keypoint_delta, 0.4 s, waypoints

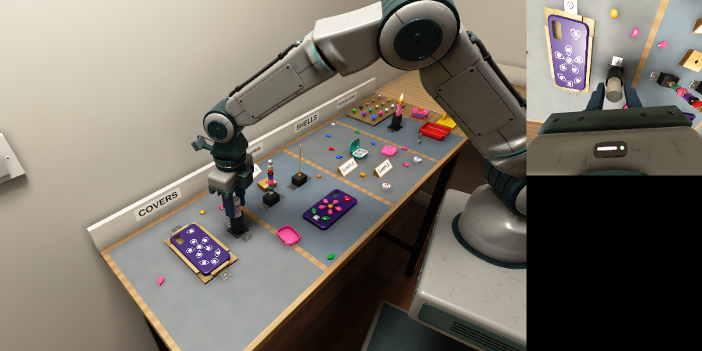R -84 530 576, 0 100 0, 48 1 88, 34. Base. Camera 611, -2 61 79, 100 4 0

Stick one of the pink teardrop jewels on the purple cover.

R500476501500500500500500499 B500500500
